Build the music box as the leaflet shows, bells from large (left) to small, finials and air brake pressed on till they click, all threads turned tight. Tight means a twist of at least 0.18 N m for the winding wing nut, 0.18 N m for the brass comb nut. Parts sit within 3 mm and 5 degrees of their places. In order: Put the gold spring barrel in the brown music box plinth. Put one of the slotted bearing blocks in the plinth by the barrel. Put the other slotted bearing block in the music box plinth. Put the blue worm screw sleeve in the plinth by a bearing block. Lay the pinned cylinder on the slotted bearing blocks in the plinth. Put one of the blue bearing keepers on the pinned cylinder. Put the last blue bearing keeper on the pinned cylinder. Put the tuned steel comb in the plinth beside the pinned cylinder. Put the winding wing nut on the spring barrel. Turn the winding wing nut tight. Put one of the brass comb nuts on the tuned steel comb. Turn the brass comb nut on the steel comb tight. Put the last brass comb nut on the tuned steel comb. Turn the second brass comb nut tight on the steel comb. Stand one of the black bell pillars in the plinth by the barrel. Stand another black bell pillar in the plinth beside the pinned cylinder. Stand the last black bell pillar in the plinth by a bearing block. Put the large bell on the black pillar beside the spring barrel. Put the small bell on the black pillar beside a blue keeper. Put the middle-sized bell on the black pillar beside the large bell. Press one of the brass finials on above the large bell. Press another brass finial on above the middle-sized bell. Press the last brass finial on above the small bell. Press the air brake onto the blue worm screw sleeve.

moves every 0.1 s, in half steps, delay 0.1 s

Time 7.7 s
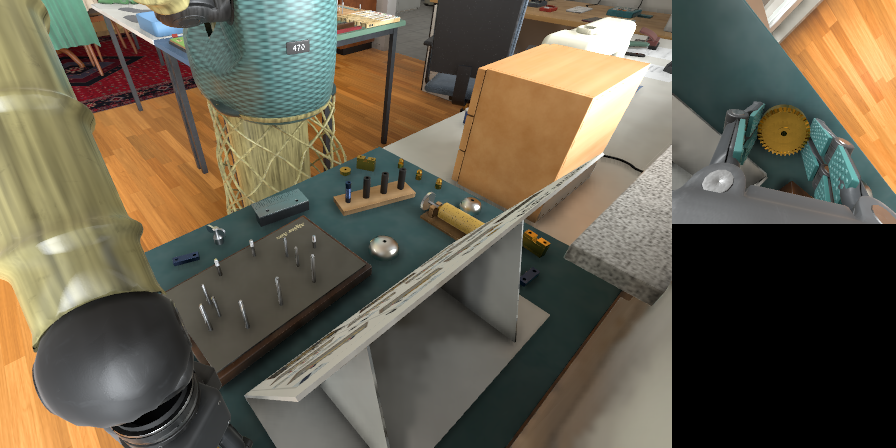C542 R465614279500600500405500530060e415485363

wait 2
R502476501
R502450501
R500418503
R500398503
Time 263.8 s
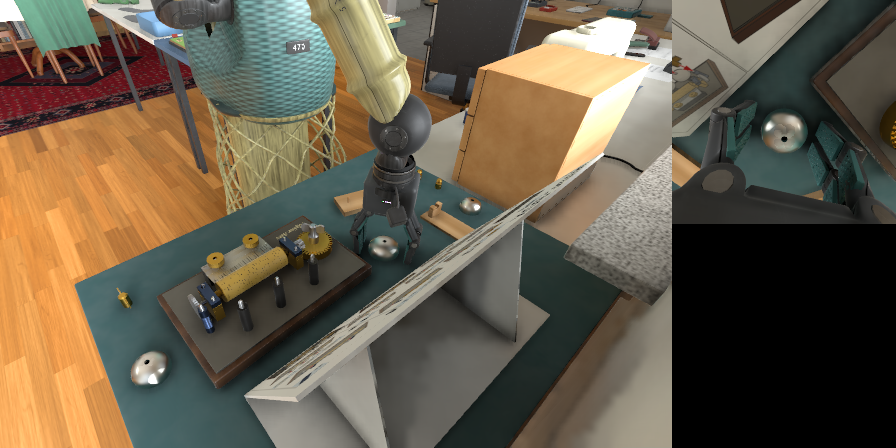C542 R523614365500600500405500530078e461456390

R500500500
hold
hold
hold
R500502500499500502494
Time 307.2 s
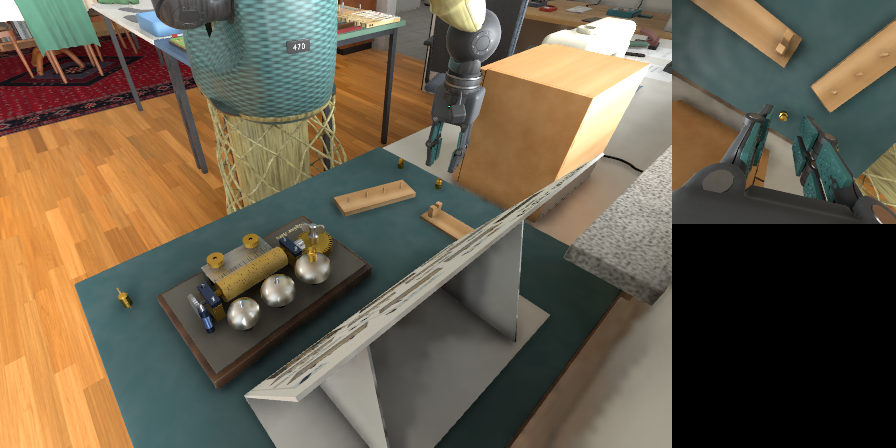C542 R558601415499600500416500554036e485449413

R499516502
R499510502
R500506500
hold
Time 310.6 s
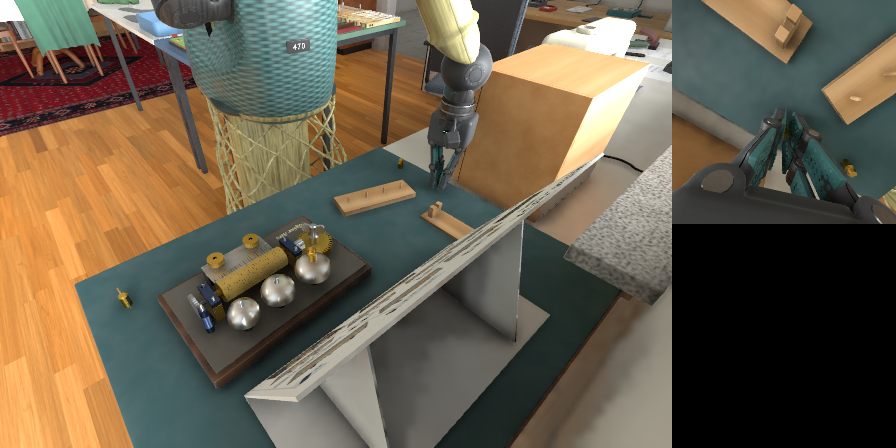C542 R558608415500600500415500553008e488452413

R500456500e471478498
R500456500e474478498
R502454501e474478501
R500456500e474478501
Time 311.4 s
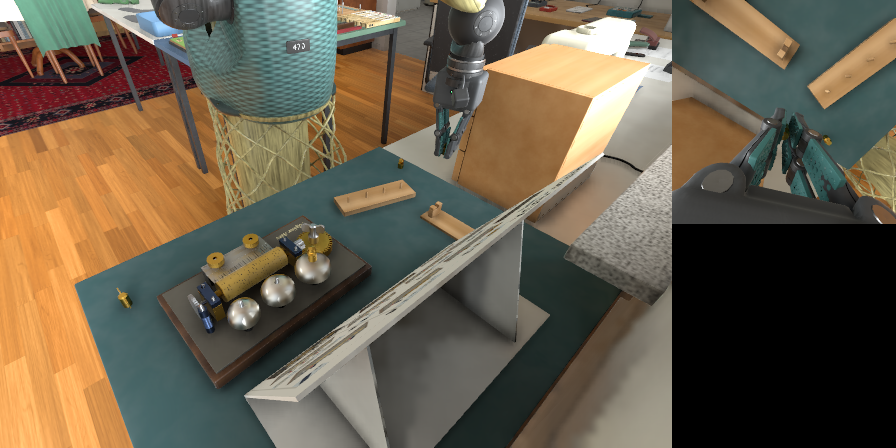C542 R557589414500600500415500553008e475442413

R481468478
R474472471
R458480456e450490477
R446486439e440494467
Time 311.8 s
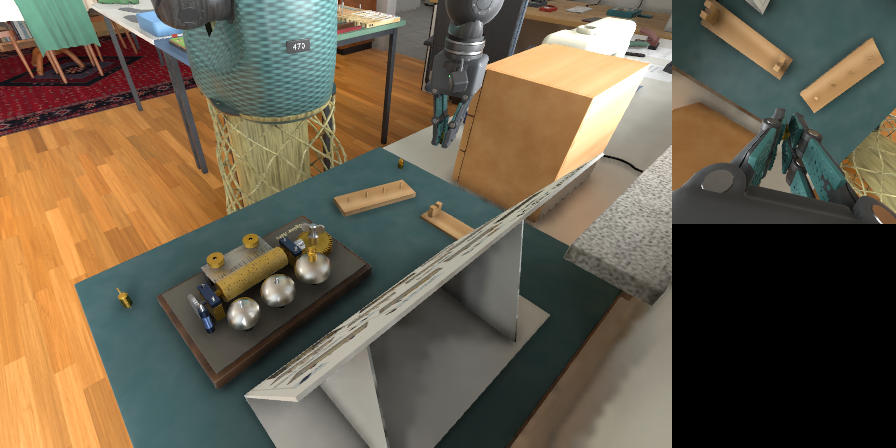C542 R551581407500600500415500553008e466439410

R435492426e433496462
R429498421e433498462
R426500422e432500464
R426500422e431502465
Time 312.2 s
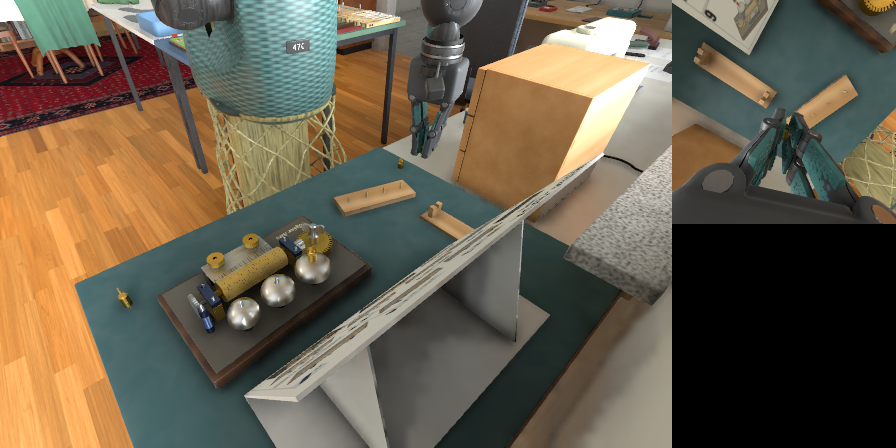C542 R538581392500600500415500553008e450438402

R427500420e431504468
R429500421e432506471
R429498421e430508473
R429498419497500500500e430510473
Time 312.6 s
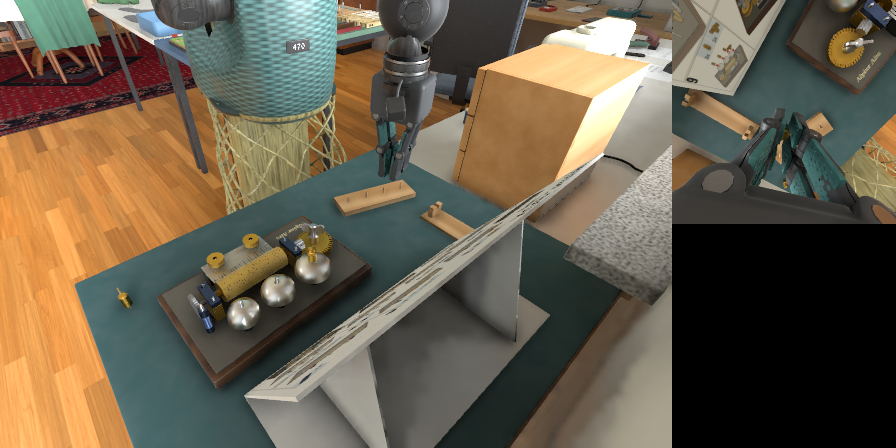C542 R521581375500600500415500553008e434440394

R429498419e431512475
R427500420e432514477
R426500422e434516478
R429498421e436518479
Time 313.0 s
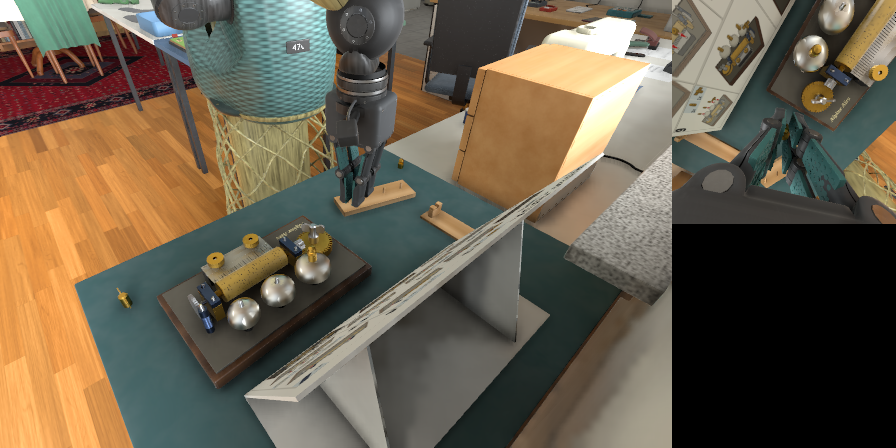C542 R505581357500600499415501553008e418444389

R430498420e436520482
R429502421e440522483
R431506423e445524483
R434514428e453526482
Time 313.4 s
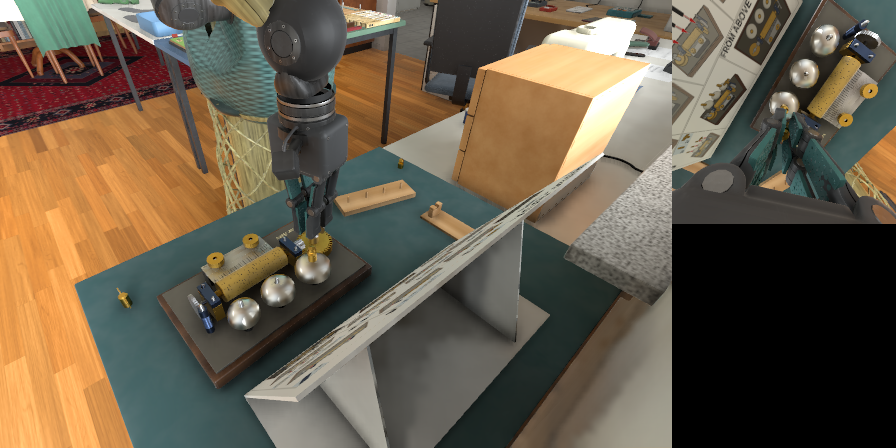C542 R489581339500600499415501553008e404449384

R455526451
R476534475
R494528491
R503516500
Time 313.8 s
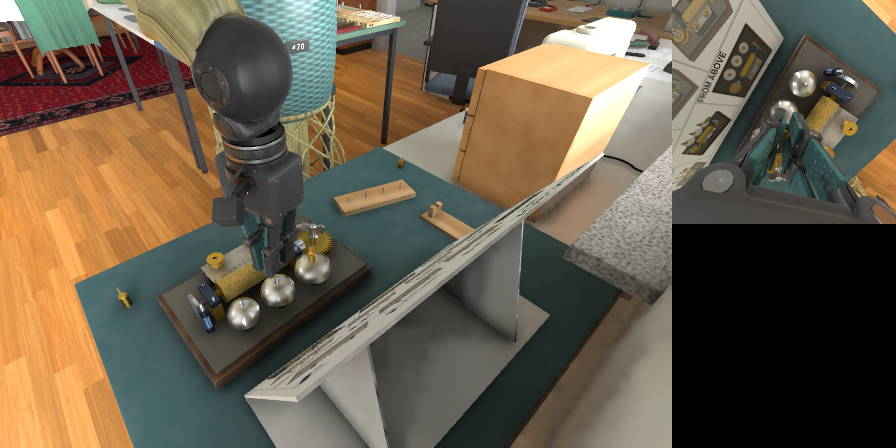C542 R480587330500600499416500554008e401454381

R500510503
R499506502
hold
R502500501
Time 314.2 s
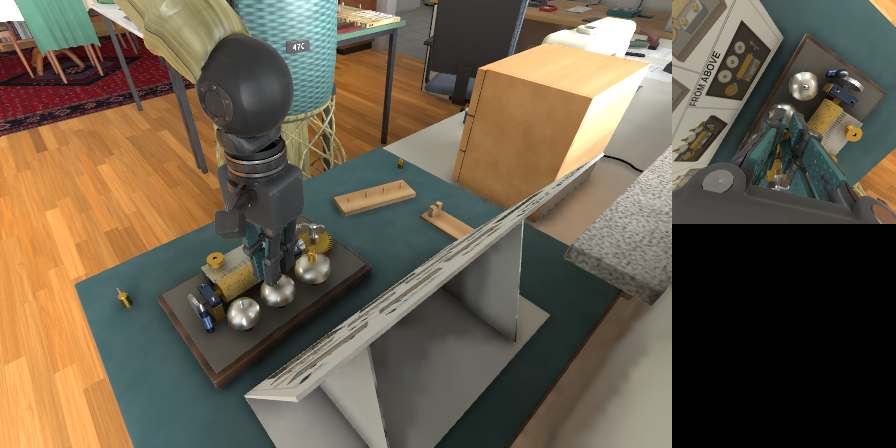C542 R480589330500600499415500553008e402454381

hold
hold
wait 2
R503502500
R503506500
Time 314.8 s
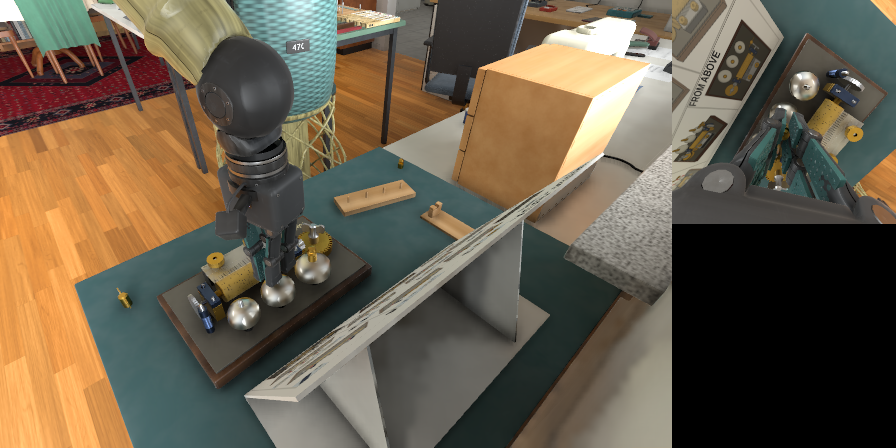C542 R480589330500600499415500553008e403454380

R500508500
R500508500
R500510500
R502510501
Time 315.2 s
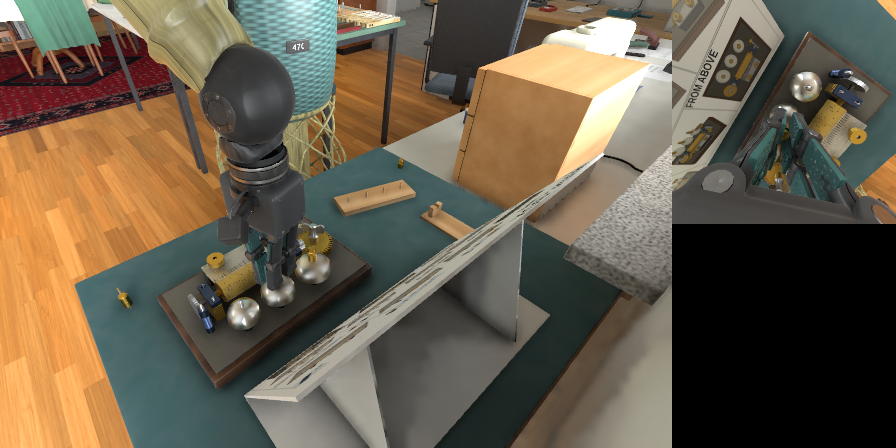C542 R480592330500600499415500553008e404455380

R502510501
R502510501500500497500
R502510501e493510492
R502510501
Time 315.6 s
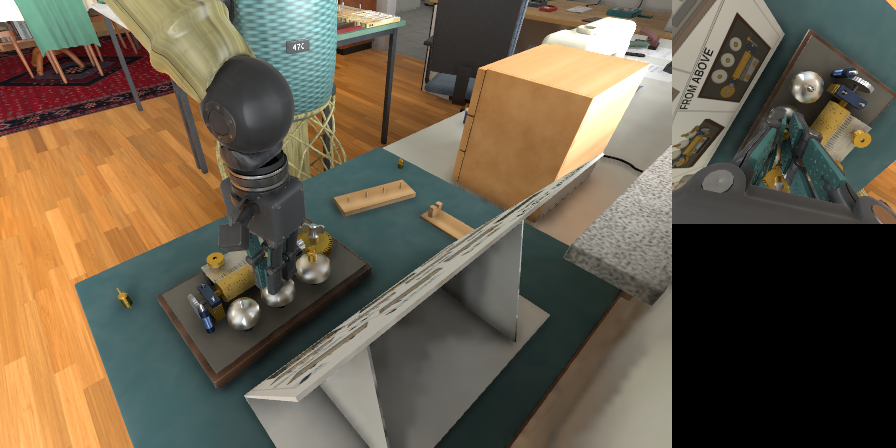C542 R480593330500600498415501553008e403456379

R502514501
R502518501
R502522501
R501500498
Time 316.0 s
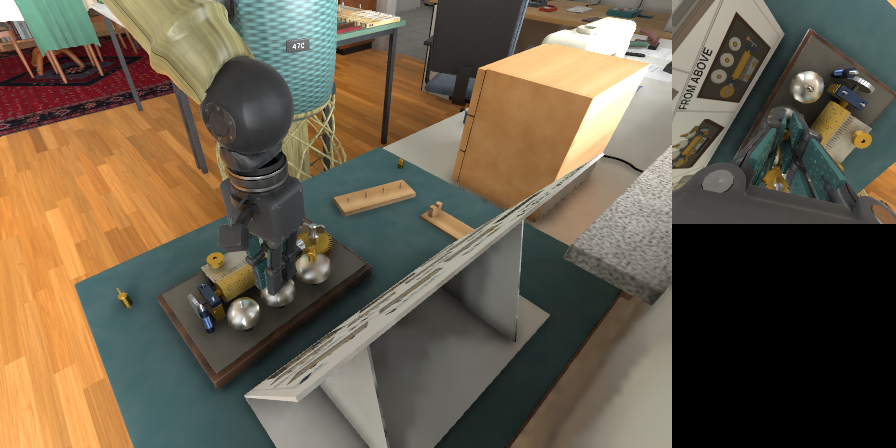C542 R480593330500600498416501553008e404456379

hold
hold
R503500500
hold
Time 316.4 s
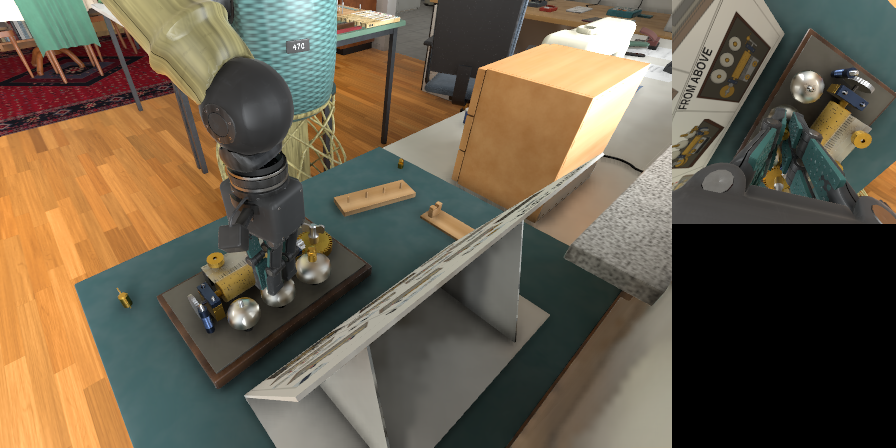C542 R480593330500600499415501553008e404456379

hold
R502496501500500500500
R502494501
hold
hold
R500498503
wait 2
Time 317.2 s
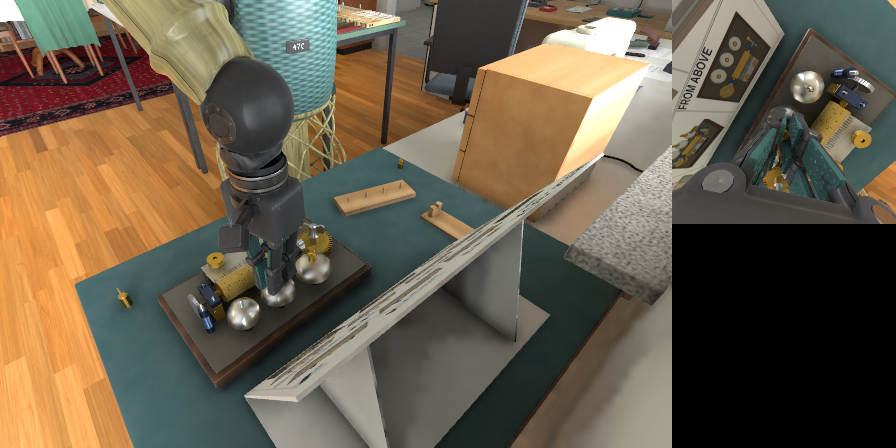C542 R480593330500600499415501553008e404456379

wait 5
R502498501500500500510
hold
hold
R499500502
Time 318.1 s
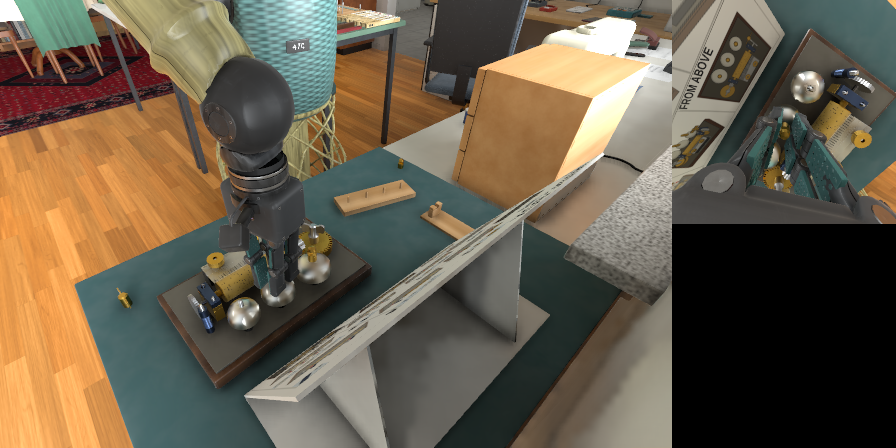C542 R480593330500600499415501553018e404456379

R499496502
R500478500
R502460501
R505452506
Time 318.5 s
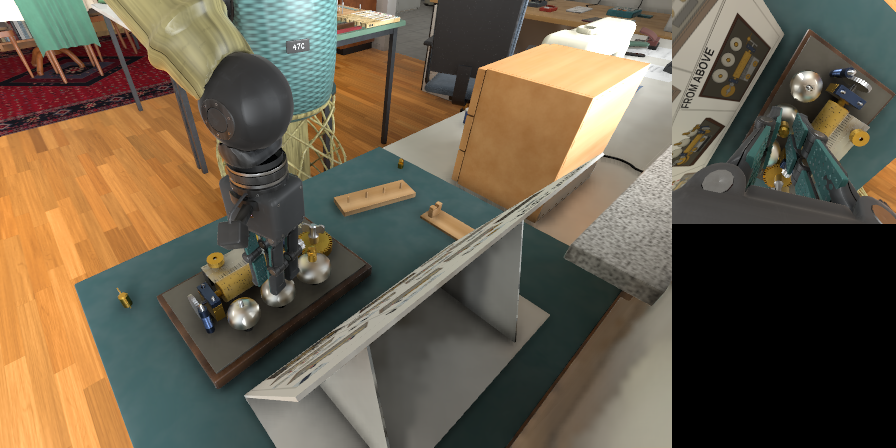C542 R480590330500600499415501553018e403454381

R511456518500498500518e490480517
R527474548500496500500e507478518
R542488577500494500500e527472520
R551496591502494501500e542470521
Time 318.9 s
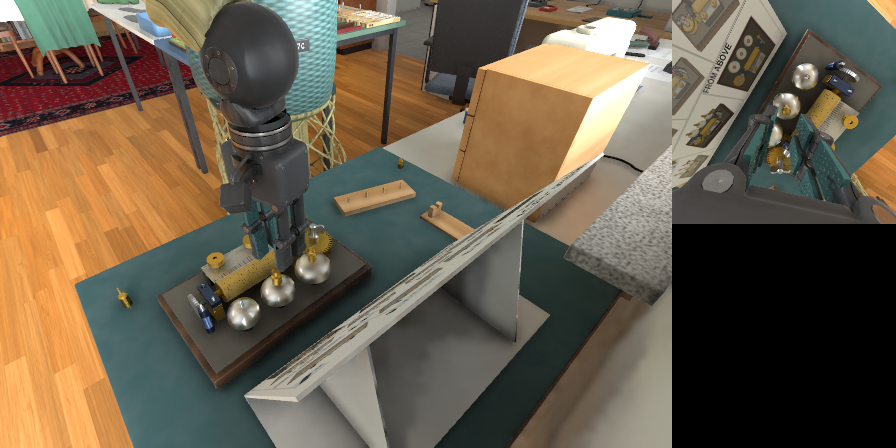C542 R486583340501600499414501551036e404448385

R555498594502494501500e549472522
R552502594500494500500e549474522
R550502593500494500500e550476523
R550500593502494501500e552478524
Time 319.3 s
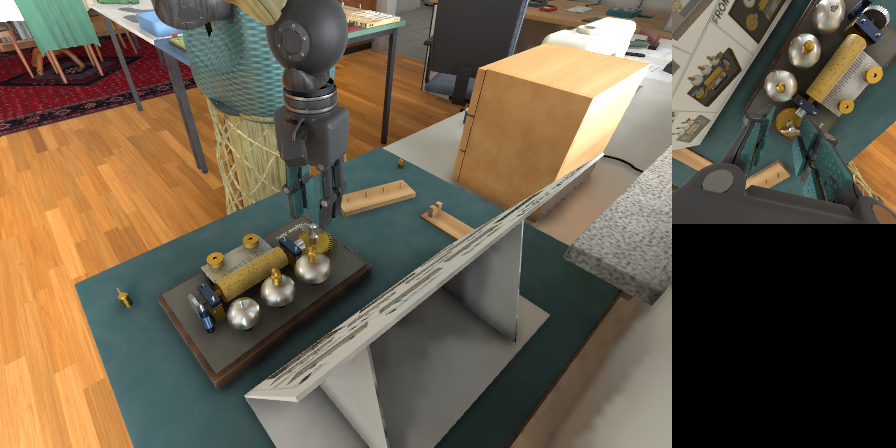C542 R496583358500600498412501548036e416441391

R553500595503492500500e554478525
R552502594501492498500e557480528
R553502593500494500500e558480529
R552500594500494500500e560484527
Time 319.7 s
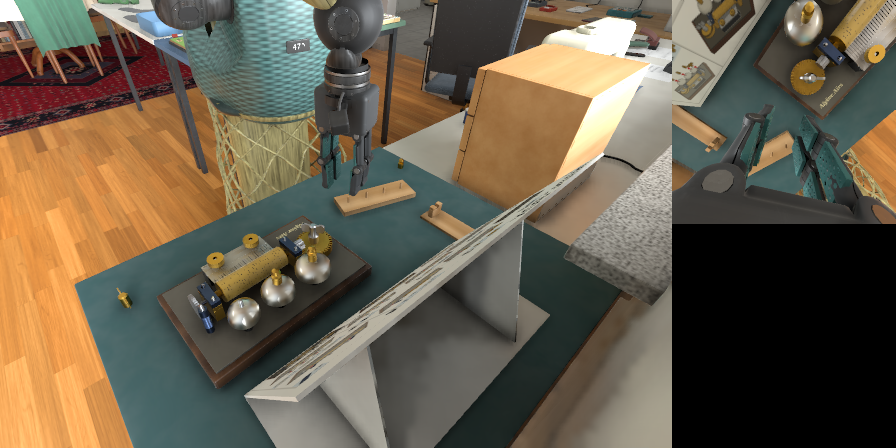C542 R507583378500600499410501543036e429437397

R553500593501494498500e560484530
R550502593503494500500e560486533
R551502591503494500500e562490534
R551500591501492498500e561490536
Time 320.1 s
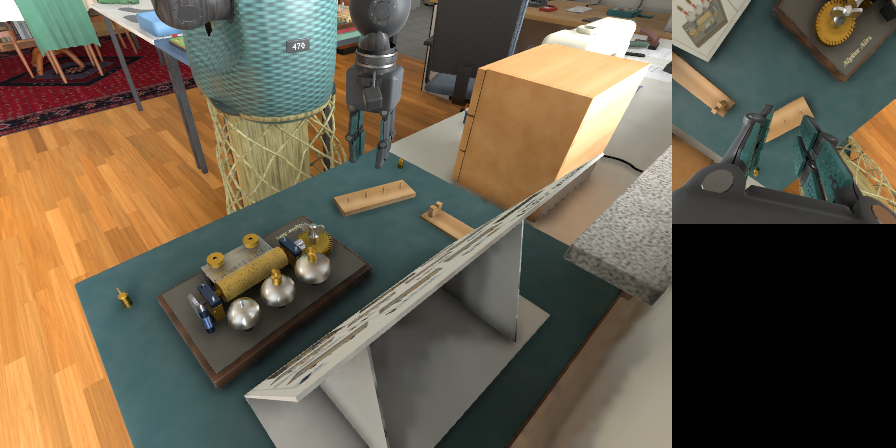C542 R519583399500600499408500539036e444433405

R552500594500492500500e561492539
R552500594500494500500e563496540
R553504593503494500500
R551516589503494500500
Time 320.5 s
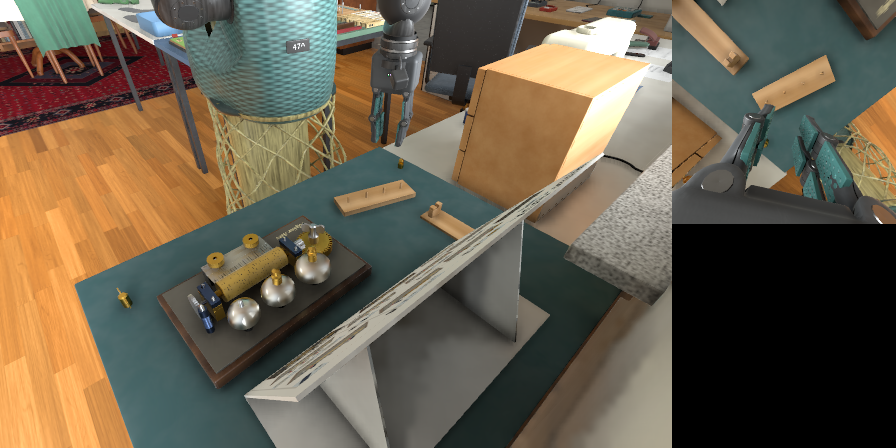C542 R531583420500600499406500534036e458431415

R546534582501494498500
R535560559501496498500e583526530
R522578537e581540516
R509572514501498498500e563536510
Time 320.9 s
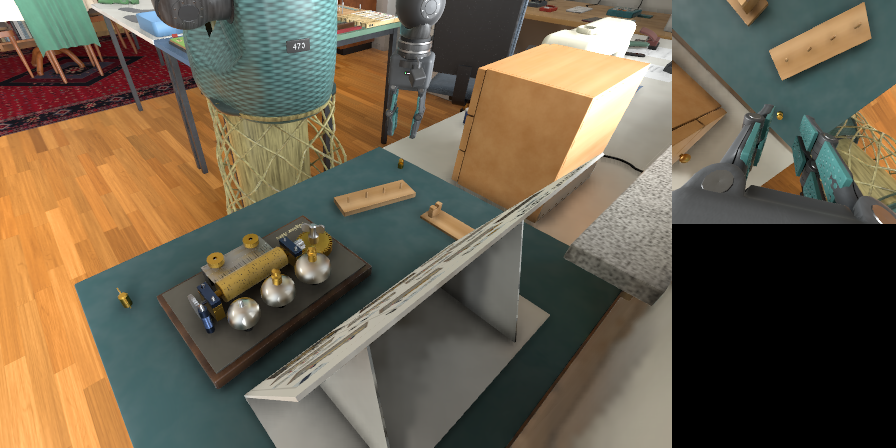C542 R539593435499600499405500530036e477437423

R502550501e541526506
R500530500e524516501
R500518500
R498510499
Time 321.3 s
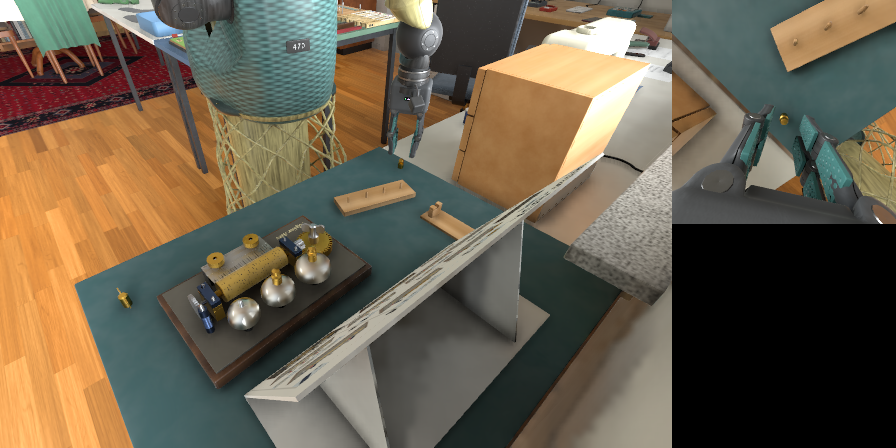C542 R540604437500600500404500529036e484441423

R500504500
R500502500
hold
hold
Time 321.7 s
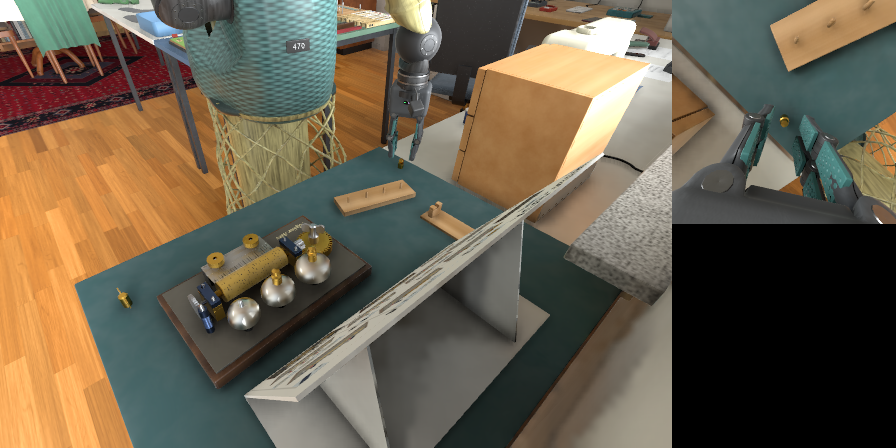C542 R540605436500600500404500529036e484441424

hold
R499514502
R499528502
R502532501
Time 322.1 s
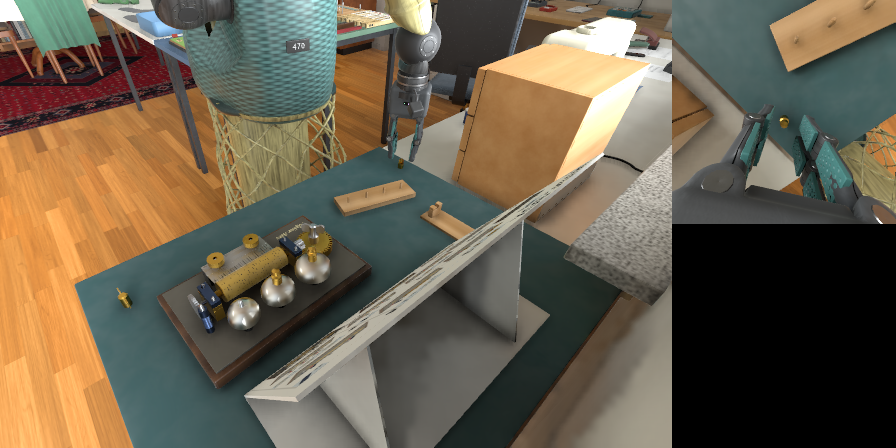C542 R540607437500600500404500529036e487443424

R502528501
R500522500
R498514499
hold
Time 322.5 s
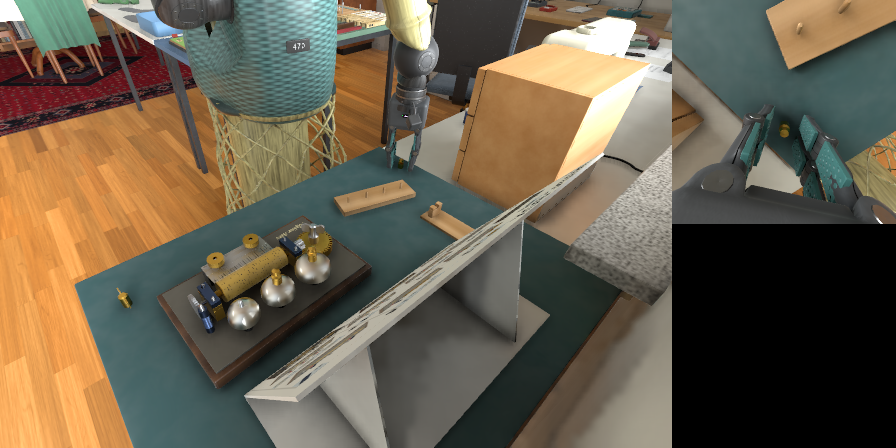C542 R540613437500600500404500530036e491446426

hold
hold
R502500501500500500464
hold
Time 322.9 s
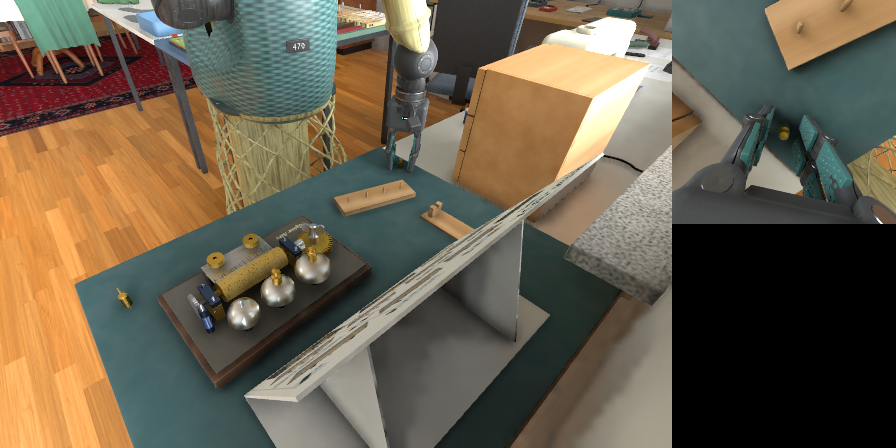C542 R540613437500600500404500530036e491446426

hold
hold
hold
hold
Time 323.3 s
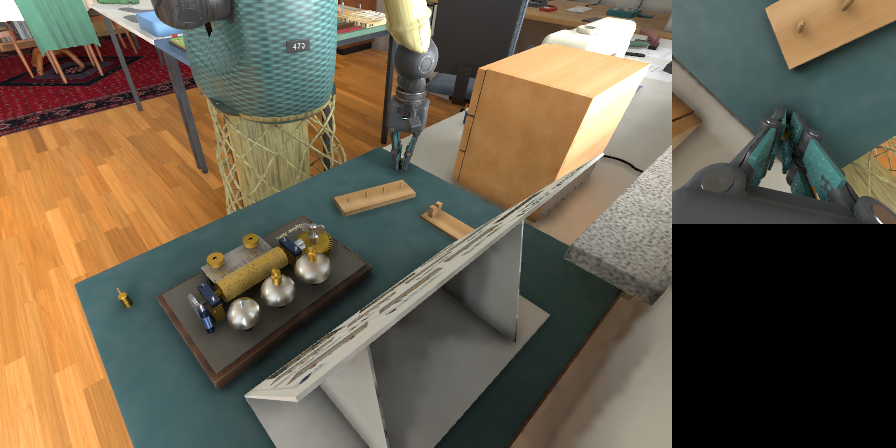C542 R540613437500600500404500530008e491446426

hold
hold
R500476500
R500450500e458472486
R497422500e434460481
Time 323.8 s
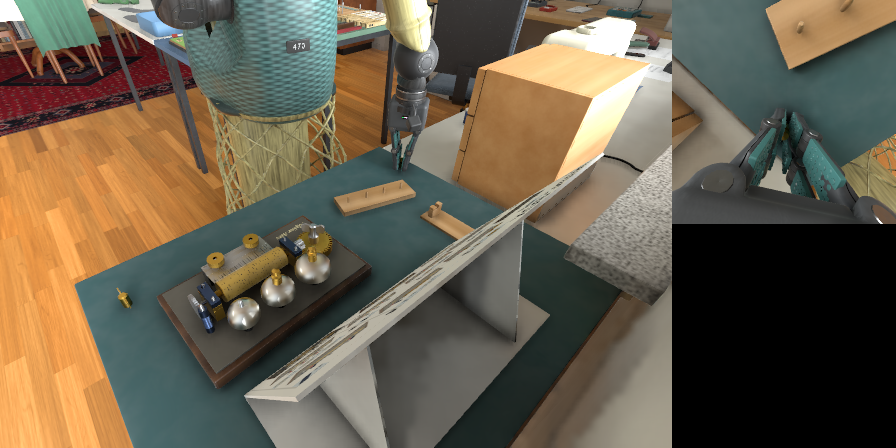C542 R540608437500600500404500529008e487442425

R496406499e419454481
R494398488e407454477
R485402474e403460469
R469428449e406474459
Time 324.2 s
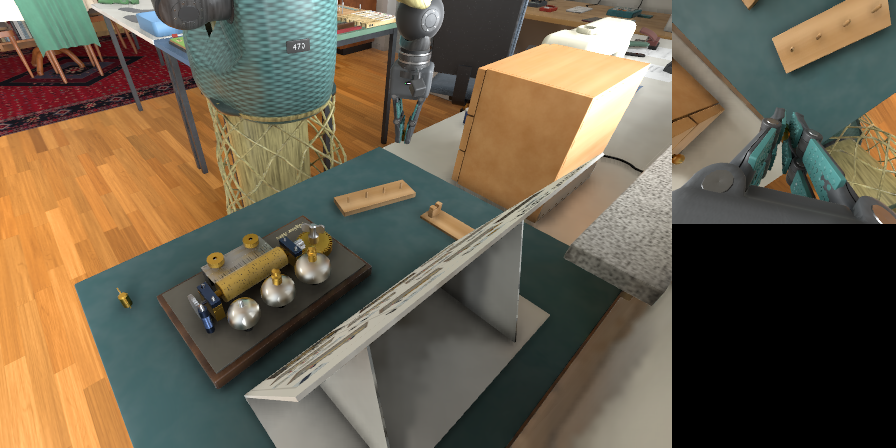C542 R539589435501600499404501529008e467432420

R455456423e412488454
R447480410e420500450
R444494408e429508451
R444502408e434510455
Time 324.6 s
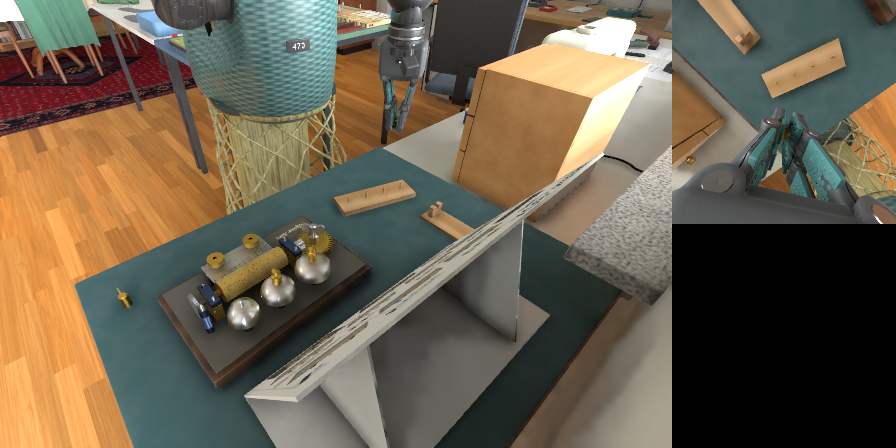C542 R529580418501600500404501530008e449431410

R445502406e434512458
R445500406e433514462
R444500408e432514464
R444500408e434516465
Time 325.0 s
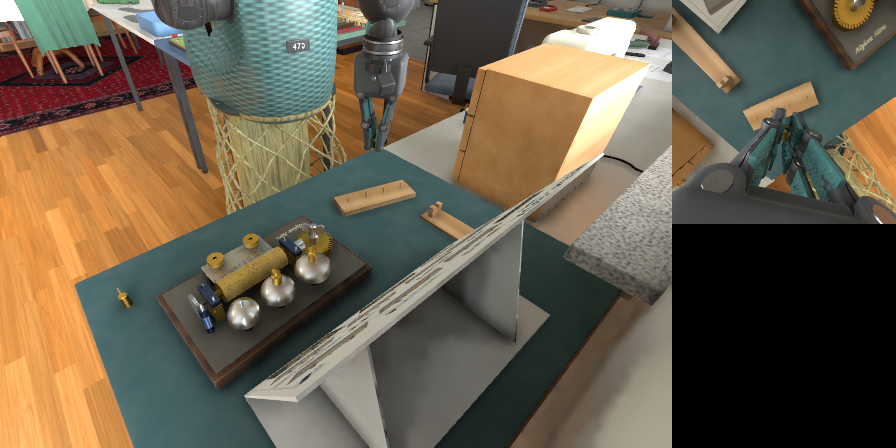C542 R515580395501600500404500530008e433435400

R445500406e432518467
R444500408e433522469
R445500406e434522471
R444500408e439524474
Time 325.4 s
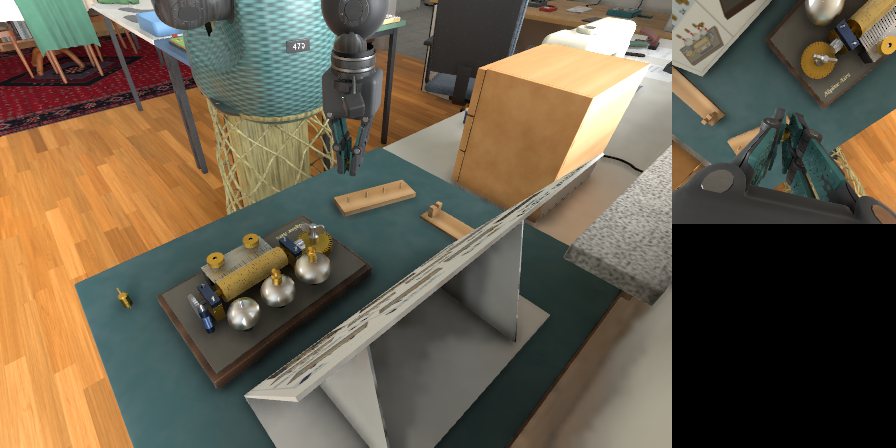C542 R504580377501600500404500530008e417440392

R445500406e440524477
R445500406e441526478
R445500406e446526479
R446500409e447528480
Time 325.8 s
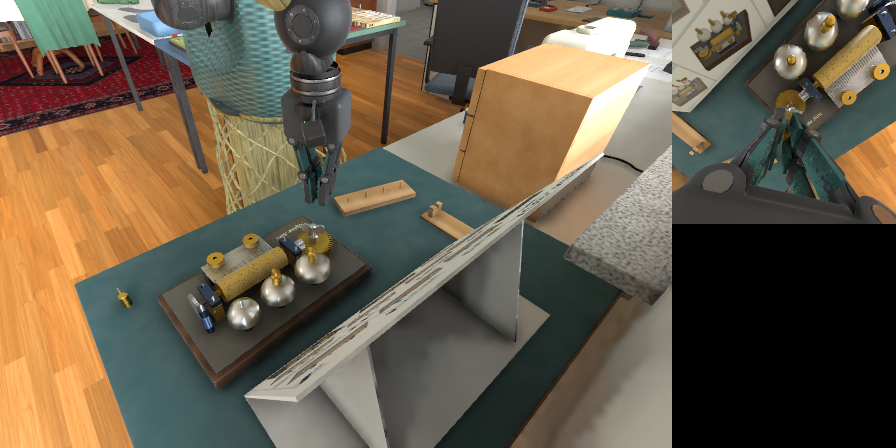C542 R490580354500600500404500530008e403446387

R446500409e452528481
R447500407e453530482
R447500407498500499500e458532483
R446506409e463532482
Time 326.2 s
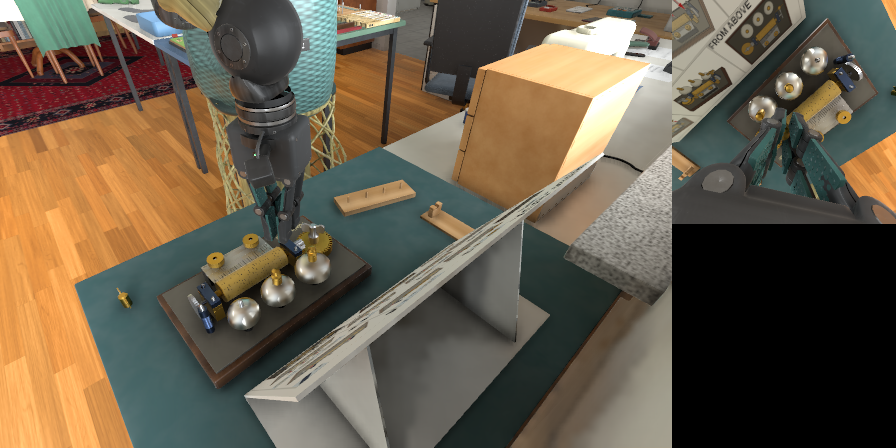C542 R478581333501600500404501530008e392453383

R450514417e473534480
R468526443e489530482
R486534469e502524484
R496528489
